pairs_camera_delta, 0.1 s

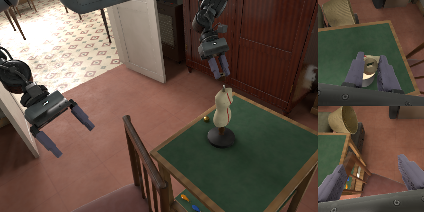R -215 82 619, 67 74 5, -59 57 -58, 94. L 227 -116 881, 31 94 -12, -95 28 -16, 27. Base. Camera 820, -12 -76 -63

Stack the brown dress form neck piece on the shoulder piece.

R: position x=+0 y=+0 z=+0 | L: position x=+5 y=+13 z=-11 rotation rx=+0.1 ry=+0.1 rz=+0.1 grip=-12 | base forward=+0 left=+0 turn_left=+0.0
